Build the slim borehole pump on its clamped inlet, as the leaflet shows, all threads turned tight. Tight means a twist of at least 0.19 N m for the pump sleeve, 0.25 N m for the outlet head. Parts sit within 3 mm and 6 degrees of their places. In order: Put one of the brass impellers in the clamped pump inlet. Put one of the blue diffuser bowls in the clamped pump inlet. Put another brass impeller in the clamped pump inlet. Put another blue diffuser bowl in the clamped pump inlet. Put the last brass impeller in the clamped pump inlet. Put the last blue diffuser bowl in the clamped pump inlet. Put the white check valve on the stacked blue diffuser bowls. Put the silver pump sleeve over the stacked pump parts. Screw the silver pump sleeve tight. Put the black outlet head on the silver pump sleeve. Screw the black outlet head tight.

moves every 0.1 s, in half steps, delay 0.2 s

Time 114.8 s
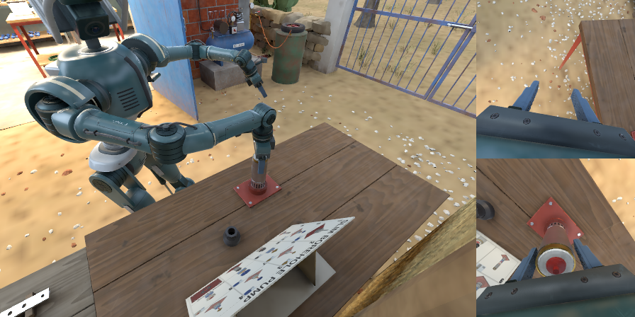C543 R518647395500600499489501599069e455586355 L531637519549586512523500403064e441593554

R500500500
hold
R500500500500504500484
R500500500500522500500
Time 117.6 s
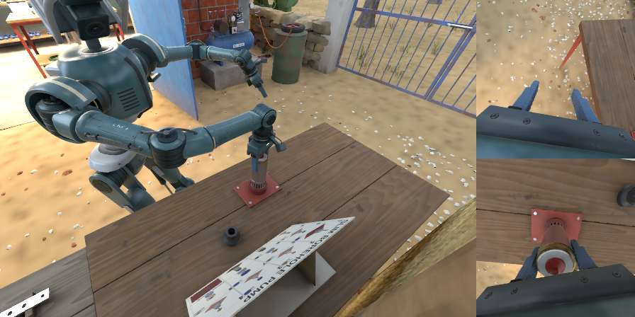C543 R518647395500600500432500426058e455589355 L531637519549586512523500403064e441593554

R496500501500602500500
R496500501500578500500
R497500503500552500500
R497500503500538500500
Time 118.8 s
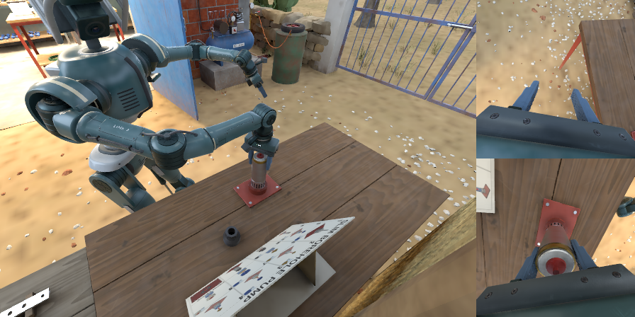C543 R518647395500600500412500548063e454591355 L531637519549586512523500403064e441593554

R501500499500404500500
R499500499500394500500
R499500499500392500500
R500500500500394500500
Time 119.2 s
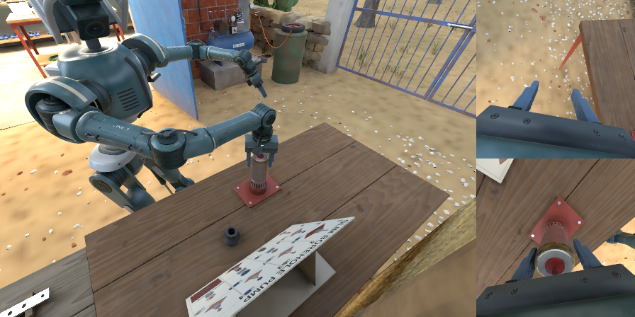C543 R518647395500600500400500494069e454590355 L531637519549586512523500403064e441593554

R500500500500392500500
R500500500499392501500
R500500500499392501500
R500500500501392501500
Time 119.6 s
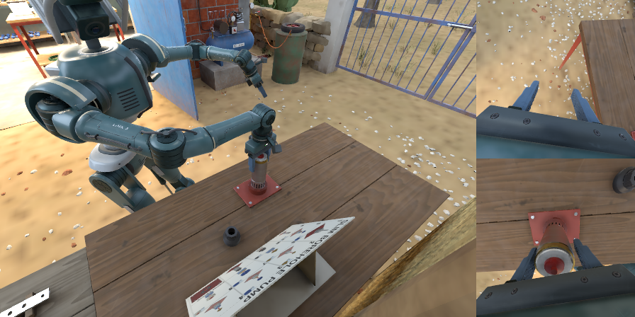C543 R517647395500600500434500425069e454589354 L531637519549586512523500403064e441593554

R501500499501392501500
R501500499500392500500
R500500500500392500500
R500500500501392501500
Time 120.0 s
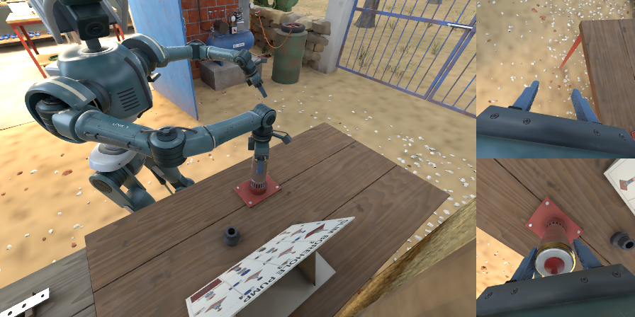C543 R518647395500600500507500400069e455588354 L531637519549586512523500403064e441593554

R500500500501394501500
R500500500500394500500
R500500500500392500500
R503500500500392500500
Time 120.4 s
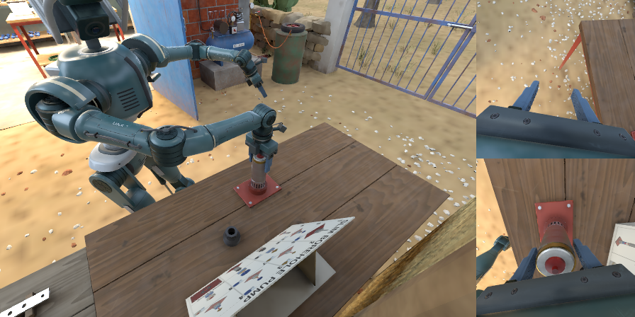C543 R518647395500600500575500434069e455588354 L531637519549586512523500403064e441593554

R501500501500392500500
R500500500500392500500
R500500500500392503500
R500500500500392503500
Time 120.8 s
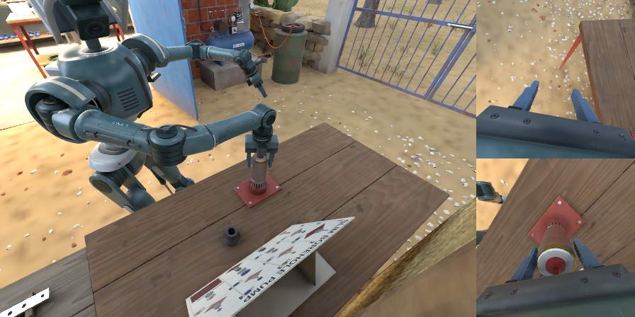C543 R518647395500600500600500507069e455587354 L531637519549586512523500403064e441593554

R501500501500392500500
R500500500500392500500
R500500500500392500500
R500500500501392501500
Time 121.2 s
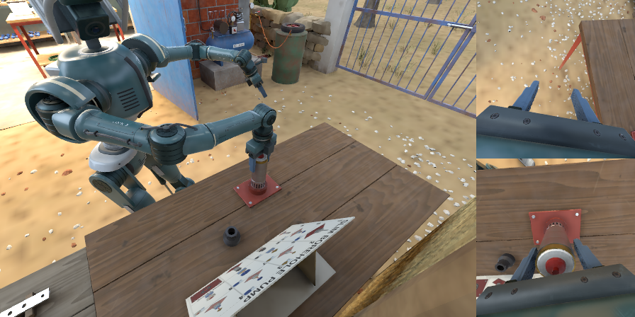C543 R518647395500600500565500576069e455587355 L531637519549586512523500403064e441593554

R500500500501396501500
R500500500500416500500
R499500501500438500500
R499500501499466501500
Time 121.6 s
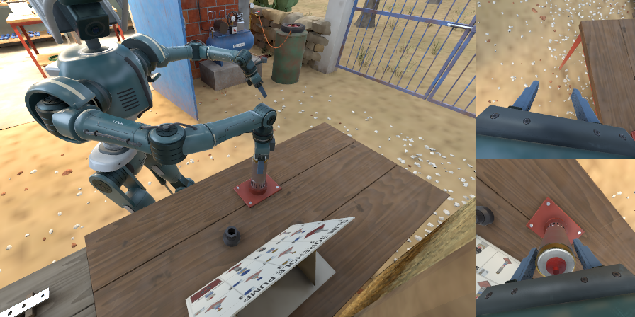C543 R518647395500600500495500600069e455586355 L531637519549586512523500403064e441593554

R500500500
hold
hold
R500500500501522499482
